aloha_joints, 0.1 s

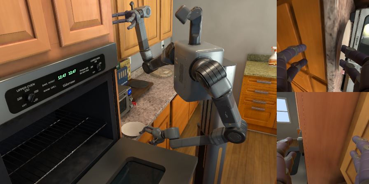R joints 22 52 49 124 -76 88 -99, 420 -315 816, 78 61 -16, 63 -77 9, 151, tips 22 -87 176, 22 87 176, -22 87 176, -22 -87 176. L joints -31 9 -41 88 -133 0 -64, 290 -214 -20, 57 -65 -50, 32 -39 86, 87, tips 22 54 176, 22 -53 176, -22 -53 176, -22 54 176. Torso joints 919. Camera 574 1078 956, -17 -90 -41, -98 20 -4
[-0.534, 0.155, -0.716, 1.538, -2.320, 0.008, -1.114, 0.58, 0.022, 0.054, 0.176, 0.022, -0.053, 0.176, -0.022, -0.053, 0.176, -0.022, 0.054, 0.176, 0.390, 0.914, 0.851, 2.168, -1.330, 1.544, -1.731, 1.00, 0.022, -0.087, 0.176, 0.022, 0.087, 0.176, -0.022, 0.087, 0.176, -0.022, -0.087, 0.176, 0.919]

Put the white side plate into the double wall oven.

[-0.532, 0.162, -0.726, 1.548, -2.315, 0.002, -1.110, 0.54, 0.022, 0.050, 0.176, 0.022, -0.048, 0.176, -0.022, -0.049, 0.176, -0.022, 0.050, 0.176, 0.390, 0.914, 0.851, 2.168, -1.330, 1.544, -1.731, 1.00, 0.022, -0.087, 0.176, 0.022, 0.087, 0.176, -0.022, 0.087, 0.176, -0.022, -0.087, 0.176, 0.919]
